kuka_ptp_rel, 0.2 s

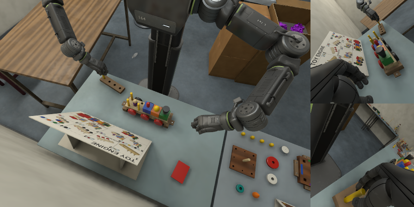R joints 55 76 -93 118 105 -48 -81, 302 -238 73, 0 0 -100, -26 97 0, 14, tips 13 26 105, 20 53 106, 5 53 105, -8 34 56, -18 33 50. L joints 67 78 -77 97 119 -64 -67, 451 342 208, -1 -1 -100, -25 97 0, 21, tips 13 -23 104, 20 -56 105, 6 -56 105, -8 -34 56, -18 -33 50. Torso joints 798. Base. Camera 726 217 801, -44 -12 -89, -38 92 6

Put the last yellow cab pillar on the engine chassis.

R: GRIP(4.8)
R: SET_thumb({thumb_x 0.1, thumb_y 2.7, thumb_z 0.0})
R: SET_index({index_x 0.0, index_y -1.3, index_z 0.0})
R: SET_middle({middle_x 0.0, middle_y -1.3, middle_z 0.0})
L: GRIP(21.0)
